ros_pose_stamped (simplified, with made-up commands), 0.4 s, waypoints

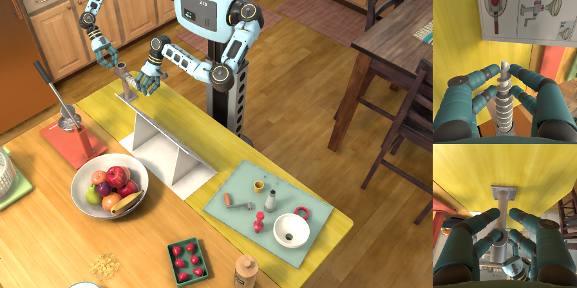R 392 -312 129, 15 69 -71, -99 13 -9, 12, tips 19 -14 131, 19 14 131, -19 14 131, -19 -14 131. L 439 -50 146, 49 -8 -87, 86 -13 49, 11, tips 19 12 130, 19 -15 130, -19 -19 131, -19 17 130. Base. Camera 1296 966 1360, -51 -37 -77, -60 80 1
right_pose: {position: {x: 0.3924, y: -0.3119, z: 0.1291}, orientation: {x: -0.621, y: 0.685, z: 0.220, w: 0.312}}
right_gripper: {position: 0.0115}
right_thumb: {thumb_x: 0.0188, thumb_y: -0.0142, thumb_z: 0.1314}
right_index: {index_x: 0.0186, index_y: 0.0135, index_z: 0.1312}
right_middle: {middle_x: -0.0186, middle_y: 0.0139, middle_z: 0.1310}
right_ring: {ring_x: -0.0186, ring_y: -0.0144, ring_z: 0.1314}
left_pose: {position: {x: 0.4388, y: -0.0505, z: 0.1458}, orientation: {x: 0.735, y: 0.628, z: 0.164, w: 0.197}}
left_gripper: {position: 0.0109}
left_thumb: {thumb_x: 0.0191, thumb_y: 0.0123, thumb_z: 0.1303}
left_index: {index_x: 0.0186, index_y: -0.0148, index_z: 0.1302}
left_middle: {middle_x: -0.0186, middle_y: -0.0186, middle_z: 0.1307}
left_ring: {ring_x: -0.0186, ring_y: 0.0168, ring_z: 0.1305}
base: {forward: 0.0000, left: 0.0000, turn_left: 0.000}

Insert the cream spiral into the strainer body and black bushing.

right_gripper: {position: 0.0119}
right_thumb: {thumb_x: 0.0188, thumb_y: -0.0144, thumb_z: 0.1314}
right_index: {index_x: 0.0186, index_y: 0.0138, index_z: 0.1313}
right_middle: {middle_x: -0.0186, middle_y: 0.0139, middle_z: 0.1316}
right_ring: {ring_x: -0.0186, ring_y: -0.0149, ring_z: 0.1319}
left_pose: {position: {x: 0.4378, y: -0.0576, z: 0.1461}, orientation: {x: 0.735, y: 0.628, z: 0.162, w: 0.198}}
left_gripper: {position: 0.0000}
left_thumb: {thumb_x: 0.0192, thumb_y: -0.0167, thumb_z: 0.1133}
left_index: {index_x: 0.0186, index_y: 0.0290, index_z: 0.0934}
left_middle: {middle_x: -0.0186, middle_y: 0.0281, middle_z: 0.0929}
left_ring: {ring_x: -0.0186, ring_y: -0.0274, ring_z: 0.0974}
base: {forward: 0.0002, left: 0.0002, turn_left: 0.001}
